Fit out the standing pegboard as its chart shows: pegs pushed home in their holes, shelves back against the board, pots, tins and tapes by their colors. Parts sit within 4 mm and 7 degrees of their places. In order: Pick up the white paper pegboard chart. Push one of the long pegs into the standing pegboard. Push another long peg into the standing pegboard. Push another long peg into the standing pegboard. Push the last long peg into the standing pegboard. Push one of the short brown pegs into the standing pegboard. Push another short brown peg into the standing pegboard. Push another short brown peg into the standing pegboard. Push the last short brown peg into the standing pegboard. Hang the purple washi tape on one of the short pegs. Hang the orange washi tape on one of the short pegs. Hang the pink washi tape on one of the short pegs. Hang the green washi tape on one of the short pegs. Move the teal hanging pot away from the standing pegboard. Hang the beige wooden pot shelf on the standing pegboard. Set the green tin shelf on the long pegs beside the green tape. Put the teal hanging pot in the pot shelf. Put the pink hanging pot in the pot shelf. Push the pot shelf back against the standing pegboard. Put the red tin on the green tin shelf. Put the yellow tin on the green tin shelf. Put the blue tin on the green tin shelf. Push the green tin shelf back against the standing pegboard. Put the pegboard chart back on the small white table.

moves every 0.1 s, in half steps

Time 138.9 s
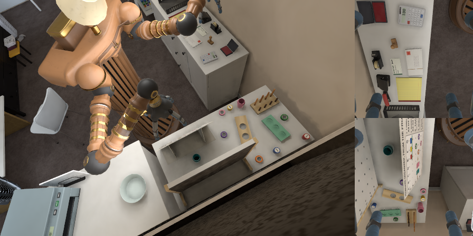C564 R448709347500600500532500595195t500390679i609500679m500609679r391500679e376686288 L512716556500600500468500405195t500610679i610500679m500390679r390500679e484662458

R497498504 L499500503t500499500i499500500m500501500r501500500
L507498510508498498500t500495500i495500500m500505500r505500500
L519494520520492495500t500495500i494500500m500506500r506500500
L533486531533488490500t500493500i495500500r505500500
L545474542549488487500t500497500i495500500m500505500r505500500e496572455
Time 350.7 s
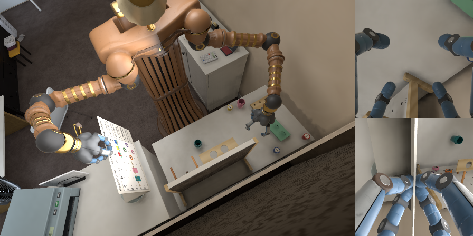C564 R382696302519598510593485467003t500489678i512500678m500512679r489499678e299669361 L590803365492599491596510527111t500566679i565500679m500435679r435500679e607726474

Rt502516490 L591542526501530496500t500504500i504500500m500496500r496500500
Rt502516490 L589546525501532496500t500507500i508500500m500492500r492500500
Rt502516490 L586550522502532494500t500503500i504500500m500496500r496500500e499504497
Rt502516490 L586552517500532494500t500508500i508500500m500492500r492500500e500502489
Rt502516490 L586552516501532492500t500504500i504500500m500496500r496500500
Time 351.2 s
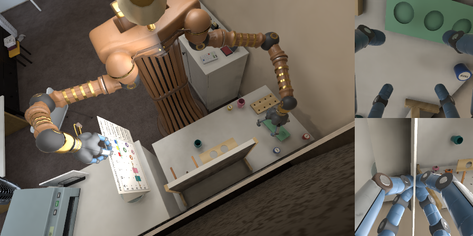C564 R382696302519598510593485467003t500489678i512500678m500512679r489499678e299669361 L612815370492600495600508499126t500573679i572500679m500427679r428500679e607728476

Rt502516490 L584556517503532493500t500508500i508500500m500492500r492500500
Rt502516490 L570552513503528493500t500506500i507500500m500493500r493500500
Rt502516490 L551544508500522494500
Rt502516490 L528528505500514494500
Rt502516490 L509512504
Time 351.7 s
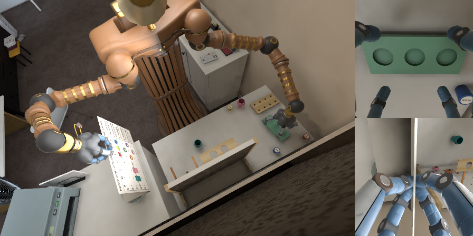C564 R383696302519598510593485467003t500489678i512500678m500512679r489499678e299669361 L629829373496600499597504476143t500581679i581500679m500419679r419500679e606732472

Rt502516490 L500500500
Rt502516490
Rt502516490
Rt502516490
Rt502516490
Rt502516490 L497498501
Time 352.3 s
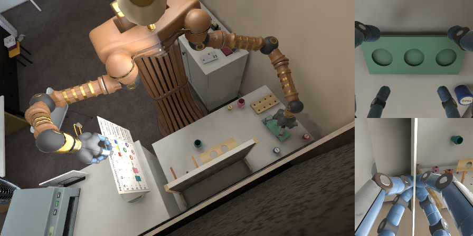C564 R382696302519598510593485467003t500489678i512500678m500512679r489499678e299669361 L629829373497600498597503476143t500581679i581500679m500419679r419500679e606732472

Rt502516490
Rt502516490
Rt502516490
Rt502516490
Rt502516490 L499504502
Rt502516490 L499520502e498508488
Rt502516490 L499538502e495516485
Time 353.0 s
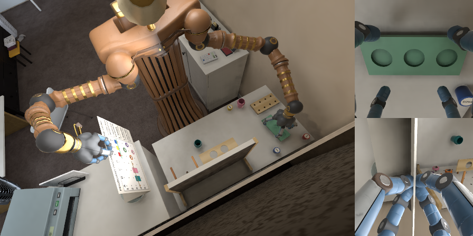C564 R382696302519598510593485467003t500489678i512500678m500512679r489499678e299669361 L629831373497600498597503476143t500581679i581500679m500419679r419500679e606732472

Rt502516490 L499544502e493522486
Rt502516490 L499540502t500496500i497500500m500503500r503500500e493520491
Rt502516490 L499522502t500493500i495500500m500505500r505500500e497512492
Rt502516490 Lt500494500i495500500m500505500r505500500e498506495
Rt502516490 Lt500498500i495500500m500505500r505500500
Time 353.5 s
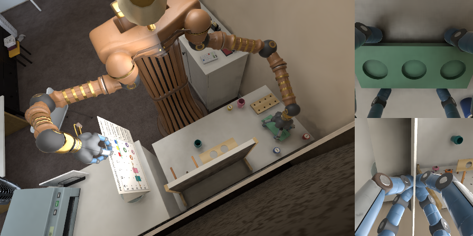C564 R383696302519598510593485467003t500489678i512500678m500512679r489499678e299669361 L629839373497600498597503476134t500576679i578500679m500422679r422500679e605736470

Rt502516490 Li495500500m500505500r505500500
Rt502516490 L499500502t500499500i495500500m500505500r505500500
Rt502516490 Lt500495500i495500500m500505500r505500500
Rt502516490 Li500499500m501500500r499500500
Rt502516490 Lt500498500i496499500m501504500r504501500
Rt502516490 Lt500494499i488499499m501512499r512501499
Rt502516490 Lt500489499i481499498m501520498r520501498
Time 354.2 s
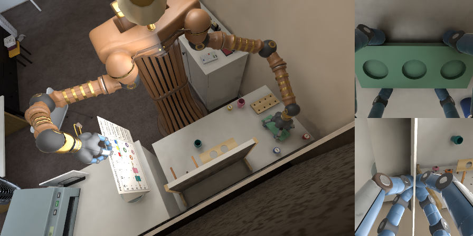C564 R382696302519598510593485467003t500489678i512500678m500512679r489499678e299669361 L629839373497600498597503476126t500573679i573501679m499427679r427499679e605736470

Rt502516490 Lt500488499i480499498m501520498r520501498
Rt502516490 Lt500488499i483496498m503517498r517504498
Rt502516490 Li484494498m506514498r514507498
Rt502516490 Li485493498m508513498r513509498
Rt502516490 Li485492498r513510498
Rt502516490
Rt502516490 Li485491498m509513498r514512498
Rt502516490
Rt502516490 Li485490498m511513498r514513498
Rt502516490
Rt502516490 Lm512513498r514514498
Rt502516490 L499496502i484489498
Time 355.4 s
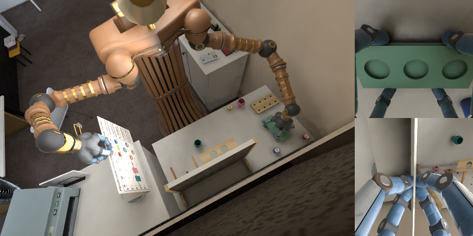C564 R382696302519598510593485467003t500489678i512500678m500512679r489499678e299669361 L629839373497600498597503476120t500572679i569504679m496433678r432496678e605736470

Rt502516490 L499480502
Rt502516490 L499464502
Rt502516490 L487458501i484488498m514513498r513514498
Rt502516490 L468458498
Rt502516490 L443454496e506480507
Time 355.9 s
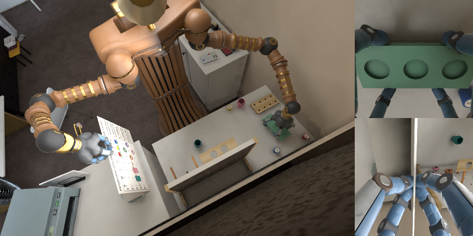C564 R383696302519598510593485467003t500489678i512500678m500512679r489499678e298669361 L626831372497600498597502476120t500572679i569503679m496432678r432496678e606733472

Rt502516490 L420450496e507478505
Rt502516490 L408450493499498502500i484487498e506480502
Rt502516490 L406448492499496504500
Rt502516490 L409446491498490506500
Rt502516490 L409446489498484506500
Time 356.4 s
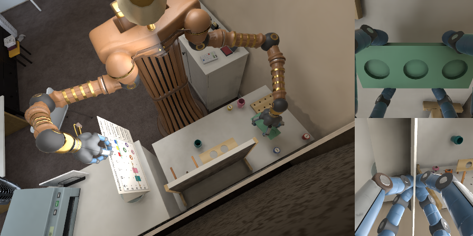C564 R382696302519598510593485467003t500489678i512500678m500512679r489499678e299669361 L605818370497600497598502479120t500572679i569503679m496432679r432496678e607728476

Rt502516490 L410446487497480507500e502494494
Rt502516490 L410446487495478507500e502492490
Rt502516490 L411444486495476507500e502496486
Rt502516490 L412442482495476507500e501498477
Rt502516490 L412444482497476507500e501498470
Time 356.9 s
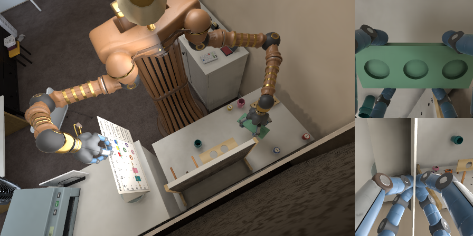C564 R382696302519598510593485467003t500489678i512500678m500512679r489499678e299669361 L578802366494599491600506502120t500572679i570503679m496432679r432496678e607726473

Rt502516490 L413442480497474507500e501496461
Rt502516490 L415442476495474507500e500496457
Rt502516490 L415444474496474505500e499494448
Rt502516490 L416444473498472506500e497492438
Rt502516490 L416444468498472506500e495490431
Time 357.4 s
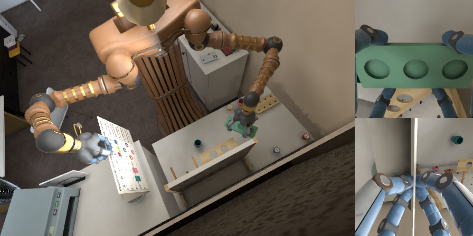C564 R382696302519598510593485467003t500489678i512500678m500512679r489499678e299669361 L554786359492599486596511527120t500572679i570503679m496432679r432496678e607724461

Rt502516490 L417446466498472506500e492488423
Rt502516490 L417448466498472504500e490484418
Rt502516490 L418448463498472504500e483480409
Rt502516490 L417450460498474504500e476480404
Rt502516490 L418454456499474502500e468478397
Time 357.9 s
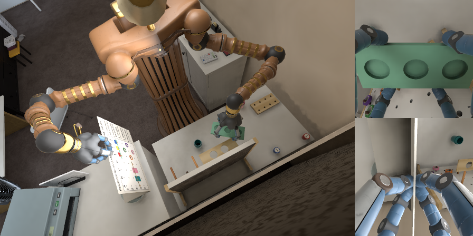C564 R382696302519598510593485467003t500489678i512500678m500512679r489499678e299669361 L531772348494598483584514552120t500572679i570503679m497432679r432496678e603718437

Rt502516490 L417456454501472503500e463472394
Rt502516490 L418458452501472503500
Rt502516490 L417460449501474503500
Rt502516490m489481488 L418464447502474501500
Rt502516490 L419466445502474501500e433468399
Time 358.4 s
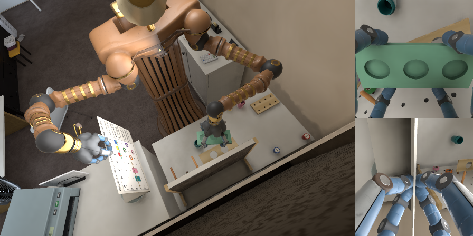C564 R382696302519598510593485467003t500489678i512500678m500512679r489499678e299669361 L508761333497599484567514573120t500572679i570503679m497432679r432496678e590711408

Rt502516490 L419470444502476501500e430468407
Rt502516490 L420474442502476501500e422476410
Rt502516490 L419478439502476501500e416480414
Rt502516490e502500496 L420482437504478500500e412480419
Rt502516490 L420486437504478500500e409484426
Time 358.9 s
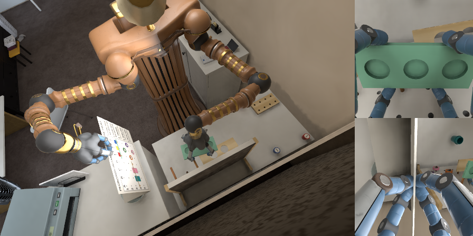C564 R382696302519598510593485467003t500489678i512500678m500512679r489499678e299669361 L485755316501599489548509587120t500572679i570503679m497432679r432496678e568703384

Rt502516490 L420490437504478500500e405486431
Rt502516490 L422498436504480500500e401492436
Rt502516490 L426506438503482499500e403494448
Rt502516490 L442512453500488500500e424500463
Rt502516490 L463516470e451506478
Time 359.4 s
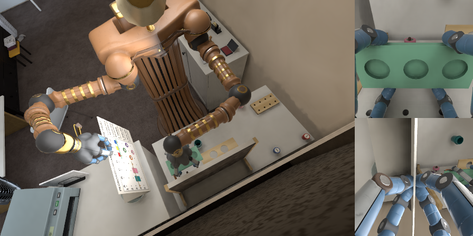C564 R382697302519598510593485467003t500489678i512500678m500512679r489499678e299668361 L465756299503600495532504595120t500572679i570503679m497432679r432496678e543701368

Rt502516490 L486510488
Rt502516490 L500502500
Rt502516490
Rt502516490
Rt502516490
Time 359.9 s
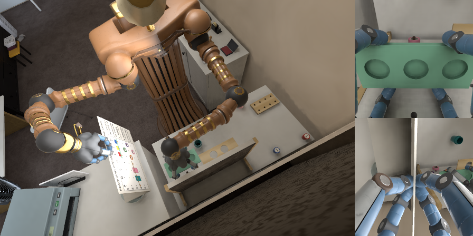C564 R382696302519598510593485467003t500489678i512500678m500512679r489499678e299668361 L463758297503600494532505595120t500572679i570503679m497432679r432496678e541701368

Rt502516490
Rt502516490
Rt502516490 L502496505
Rt502516490
Rt502516490
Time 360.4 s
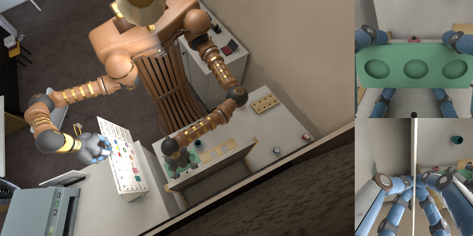C564 R382696302519598510593485467003t500489678i512500678m500512679r489499678e299668361 L463758297503600494532505595120t500572679i570503679m497432679r432496678e541701368

Rt502516490
Rt502516490
Rt502516490 L499502504
Rt502516490 L496510500
Rt502516491 L496514500
Rt502516491 L499514502
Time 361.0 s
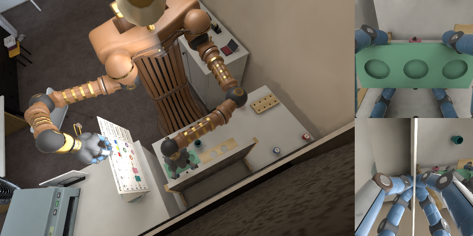C564 R382696302519598510593485467003t500489678i512500678m500512679r489499678e299669361 L462760297503600494532505595120t500572679i570503679m497432679r432496678e540702367

Rt502516490 L501514503
Rt502516490 L501514503
Rt502516490 L500510504
Rt502516490
Rt502516490
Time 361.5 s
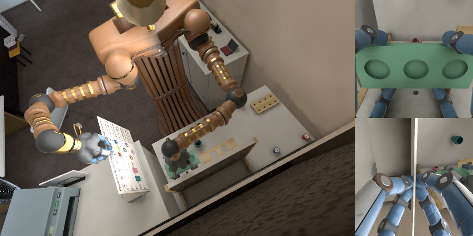C564 R382696302519598510593485467003t500489679i512500678m500512679r489500678e299668361 L462763297503600494532505595121t500572679i570503679m497432679r432496678e540704367

Rt502516490
Rt502516490
Rt502516490 Lt500494499i492496499m504507499r507504499
Rt502516490 Lt500499500i500500501m500501500r501500500
Rt502516490 Lt500501500i501500500m500499500r499500500
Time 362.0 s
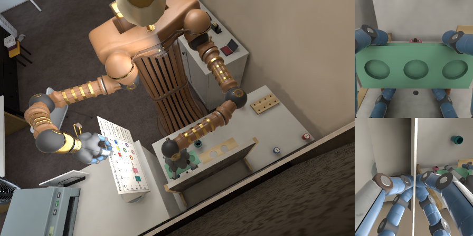C564 R382696302519598510593485467003t500489679i512500678m500512679r489500678e299669361 L462763297503600494532505595121t500572679i570503679m496431678r431495678e540705367

Rt502516490 Lt500502500i502499500m501498500r499501500
Rt502516490 L501500503500500500500t500502500i502499500m501498500r498502500
Rt502516490 Lt500503500i503499500m501497500r497502500
Rt502516490 Lt500508500i509498500m503490500r489503500
Rt502516490 Lt500508500i509497500r488504500
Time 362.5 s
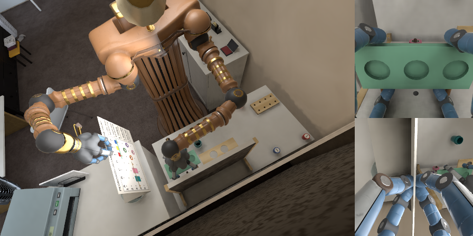C564 R382696302519598510593485467003t500489679i512500678m500512679r489500678e299668361 L462763297503600494532505595131t500577679i575503679m497426679r426497679e540705367

Rt502516490 Lt500504500i506498500m503494500r493503500
Rt502516490 Lt500499500i501499500
Rt502516490 L501488503m502498500r501501500
Rt502516490 L501468503
Rt502516490m489481487 L499456508t500499500i500499500m501501500
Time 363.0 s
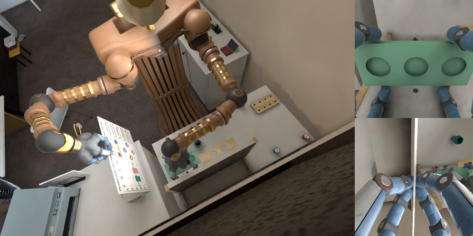C564 R382696302519598510593485467003t500489679i512500678m500512679r489500678e299668361 L462760296503600494532505595140t500580679i580501679m500420679r419500679e540703367

Rt502516490 L497456518t500495500i495499500m500507500r507500500e496476498
Rt502516490e502508490 L491466539t500498500i498500500m500503500r503500500e506480502
Rt502516490 L483474569t500496500i496500500m500505500r506500500e513492505
Rt502516490 L480488591497494503500t500492500i492500500m500509500r509500500e526510511
Rt502516490 L481502600492486510500t500490500i488500500m500510500r512500500e546516521
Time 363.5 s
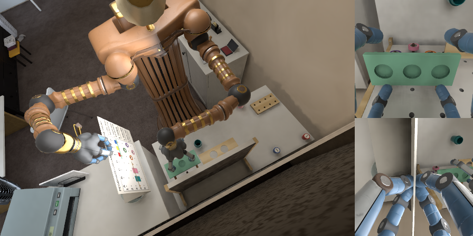C564 R382696302519598510593485467003t500489679i512500678m500512679r489499678e299669360 L458752310502600492530507595128t500574679i575500679m500427679r426500679e545700369

Rt502516490 L491524602488482513500t500489500i488500500m500512500r512500500e557534530
Rt502516490 L505544595488480513500t500489500i488500500m500505500r511500500e561554536
Rt502516490 L517562580491484511500t500488500i488500500m500508500r512500500e560562539
Rt502516490 L528578563494490509500t500490500i495500500m500505500r505500500e556564542
Rt502516490 L538586550500494506500i494500500m500510500r505500500e549564544
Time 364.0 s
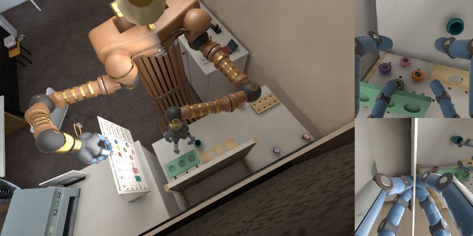C564 R382697302519598510593485467003t500489679i512500678m500512679r489499678e299669360 L461766332494598481514520597097t500556679i558500679m500440679r443500679e562713380

Rt502516490 L543586537503500503500t500495500i494500500m500510500r505500500e547558545
Rt502516490 L547588532506504500500t500495500i489500500m500512500r510500500e539550542
Rt502516490 L549588528510508497500t500495500i494500500m500505500r505500500
Rt502516490 L550586527510510496500t500495500i494500500m500505500r505500500
Rt502516490 L550586527511512494500t500495500i494500500m500505500r505500500e523536533
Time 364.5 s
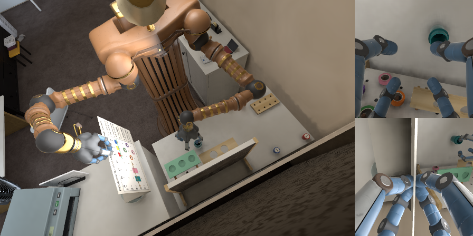C564 R382696302519598510593485467003t500489679i512500678m500512679r489499678e299669360 L473791340494599487518514597077t500549679i549500679m500452679r451500679e573727391

Rt502516490 L549588524511514494500t500495500e515526526
Rt502516490 L546586521514514493500t500496500m500504500r505500500
Rt502516490 L534574518514514493500t500497499i495500498m500504499r504500499
Rt502516490 L521554513509510493500t500499500i499500500m500501500r501500500
Rt502516490 L510530508506506496500
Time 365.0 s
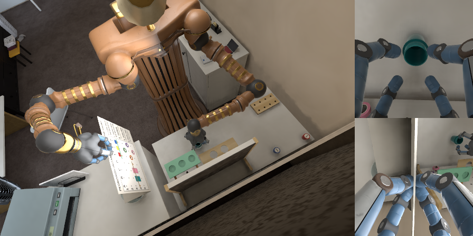C564 R382696302519598510593485467003t500489679i512500678m500512679r489499678e299669360 L483812345499600499531501595065t500543678i542500678m500458678r457500678e575734396

Rt502516490 L503510503r500500501
Rt502516490
Rt502516490
Rt502516490
Rt502516490 L501510503
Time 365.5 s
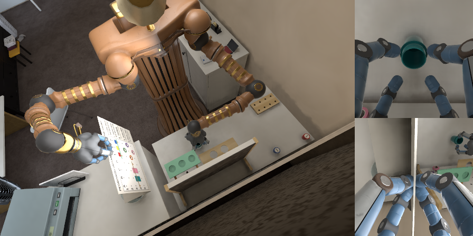C564 R382696302519598510593485467003t500489679i512500678m500512679r489499678e299669360 L484814345500600500532500595066t500543679i543500679m500457679r457500679e575734396

Rt502516490m489481488 L501530503e496512500
Rt502516490 L501542503e494514500
Rt502516490 L499542502
Rt502516490 L501532503t500495500i494500500m500504500r506500500
Rt502516489
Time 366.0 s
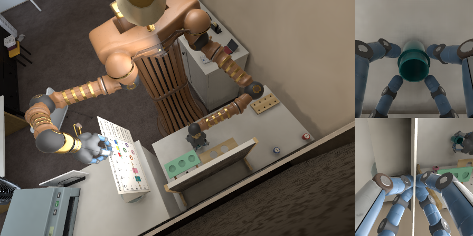C564 R382696302519598510593485467003t500489679i512500678m500512679r489500678e299669360 L484824345500600500532500595062t500540679i541500679m500459679r460500679e573738397

Rt502516489 L501502503t500495500i494500499m500505500r506500499
Rt502516490 Lt500495500i494500499m500505500r506500499
Rt502517490 Lt500496500i495500500m500505500r505500500
Rt502516490 Lt500495500i496500500m500505500r504500500
Rt502517490 Lt500495500i496500500m500505500r504500500
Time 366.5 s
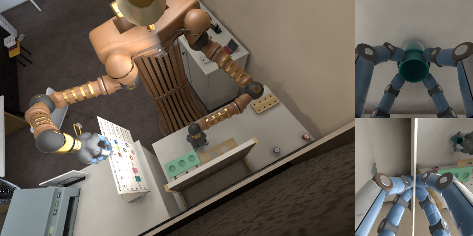C564 R382696302519598510593485467003t500489678i512500678m500512679r489499678e299669360 L484824345500600500532500595047t500533679i533500679m500466679r467500679e573739397

Rt502517490 Lt500496500i495500500m500505500r505500500
Rt502517490 Lt500499500i499500500m500501500r501500500
Rt502516489 Lt500497499i495500498m500505498r505500498
Rt502516489 Lt500494496i491500495m500509495r509500495
Rt502516489 Lt500494497m500509496
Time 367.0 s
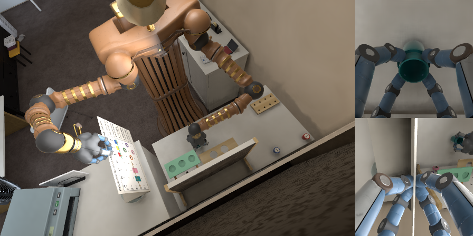C564 R382696302519598510593485467003t500489678i512500678m500512679r489499678e299670360 L484824345500600500532500595044t500531678i532500679m500468678r468500679e573739397

Rt502517490
Rt502517490 Li492500497r508500497
Rt502516490
Rt502517490
Rt502517490
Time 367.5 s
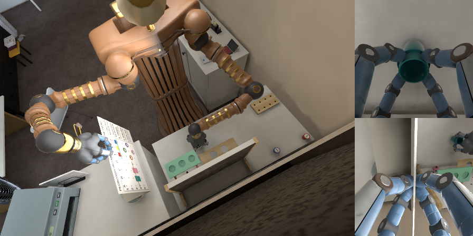C564 R382696302519598510593485467003t500489679i512500678m500512679r489500678e299669360 L484824345500600500532500595044t500532678i532500678m500468678r468500678e573739397

Rt502517490
Rt502516489m489481487
Rt502517489
Rt502517489r521506485 L501488503
Rt502517490 L501472503
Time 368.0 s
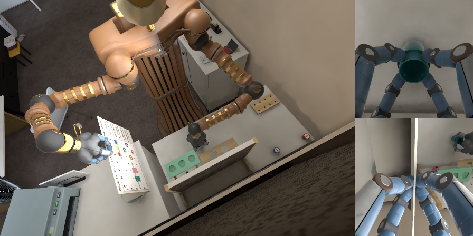C564 R382696302519598510593485467002t500489678i512500678m500512679r489500678e299670360 L484822345500600500532500595044t500532678i532500678m500468678r468500678e573738397

Rt502516490 L502458505497500501500
Rt502516490 L505448509497500503500
Rt502517490r521506486 L519434512497500503500e528470516
Rt502517489 L532420517496500505500e538456524
Rt502517489 L542412515496500505500
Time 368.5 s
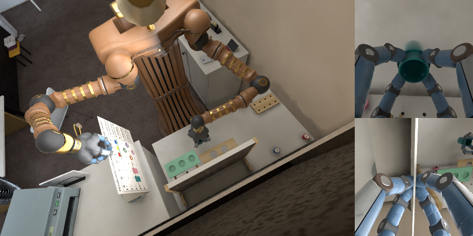C564 R382696302519598510593485467002t500489679i512500678m500512678r489500678e299669360 L489805348497600496532505595044t500532678i532500678m500468678r468500678e580731401

Rt502517489 L550410509497500503500
Rt502517490 L556414505497500501500
Rt502517490 L561420499e536454534
Rt502517490 L567424488e531448530
Rt502517489 L573430480
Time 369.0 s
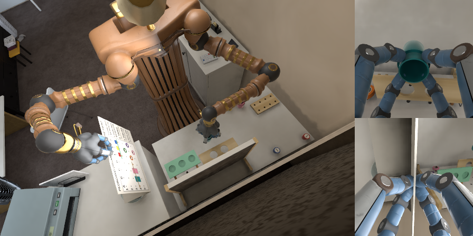C564 R382696302519598510593485467002t500489679i512500678m500512678r489500678e299670360 L505782346496600494532507595044t500531678i532500678m500468678r468500678e591718411

Rt502517489 L575440470501498498500
Rt502517489 L575450459500500496500
Rt502517489 L573466448502500494500e501468496
Rt502517489 L569486435503500493500e493476484
Rt502517489 L553506439e485492474
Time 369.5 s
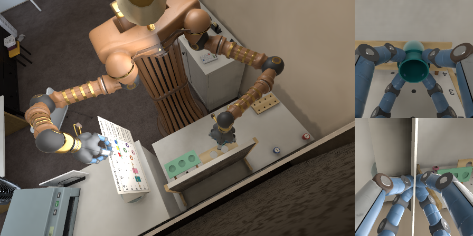C564 R382696302519598510593485467002t500490679i512500678m500512679r489500678e299669360 L525774332499600496532504595044t500531678i532500678m500468678r468500678e594709414

Rt502517489 L533520455500500494500e486502477
Rt502517489 L517520474500500496500e487504480
Rt502517489 L506510491
Rt502517489
Rt502517489
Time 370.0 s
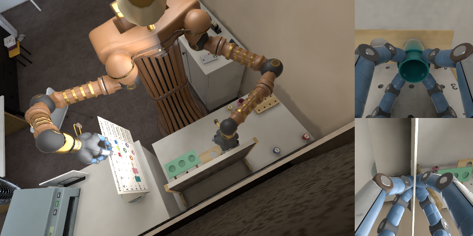C564 R382696302519598510593485467002t500490679i512500678m500512679r489500678e299670360 L528777326501600497532503595044t500531678i532500678m500468678r468500678e592710411

Rt502517489
Rt502517489 L501502503
Rt502517489 L500510500
Rt502517489 L500516500
Rt502517489 L501518503
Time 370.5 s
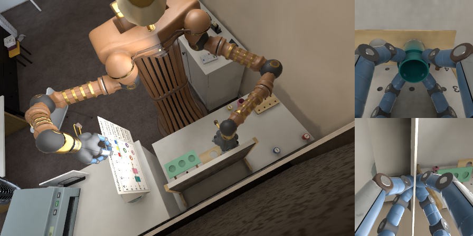C564 R382696302519598510593485467002t500490679i512500678m500512679r489500678e299670360 L528780326502600497532503595044t500531678i532500678m500468678r468500678e592711410

Rt502517489 L500524504
Rt502517489 L501536503
Rt502517489 L501556503
Rt502517489 L502572501e491534494
Rt502517489 L501582498503500499500e491534494
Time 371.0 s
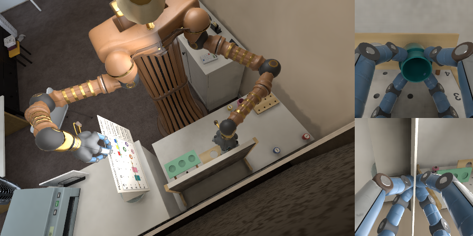C564 R382696303519598509593485467002t500490678i512500678m500512679r489500678e299670360 L528784327502600495532504595045t500536680i531504677m499472675r467503678e592714412

Rt502517489 L500574496e490530492
Rt502517489 L500518500i491500496m500508497r510501496e495510496
Rt502517489 Li492500497r509502497e498504499
Rt502517489
Rt502517489 Li491500496
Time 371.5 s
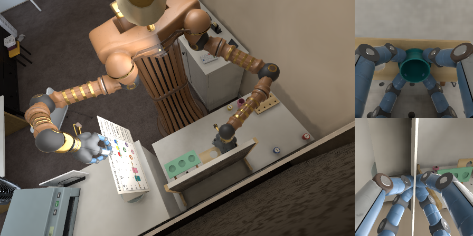C564 R382696303519598510593485467002t500490678i512500678m500512678r489500678e298670361 L528794326502600496532503595044t500533679i531501678m500470678r468500679e591719411

Rt502517489 L501500503
Rt502517489
Rt502517489 Lt500494498m500509496r510501496
Rt502517489 L501498503
Rt502517489 L503500503
